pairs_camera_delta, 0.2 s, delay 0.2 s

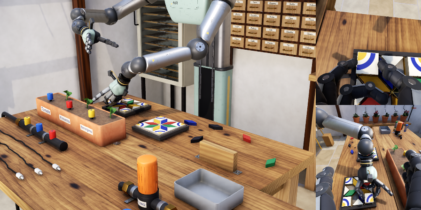R -267 -285 1891, 61 52 -60, -76 16 -63, 126, tips 0 -75 145, 23 74 147, 0 74 147, -23 74 147. L -228 -22 1939, -43 59 68, 71 -24 66, 36, tips 0 26 145, 23 -103 128, 0 -27 147, -23 22 98. Base. Camera 646, -2 -95 -32

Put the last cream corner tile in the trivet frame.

R: position x=+0 y=+0 z=+0 rotation rx=+0.0 ry=+0.0 rz=+0.1 | L: position x=+0 y=+5 z=+2 grip=-15 thumb thumb_x=+0 thumb_y=-9 thumb_z=-2 index index_x=+0 index_y=+0 index_z=+0 middle middle_x=+0 middle_y=+13 middle_z=-3 ring ring_x=+0 ring_y=+0 ring_z=+0 | base forward=+0 left=+0 turn_left=+0.0
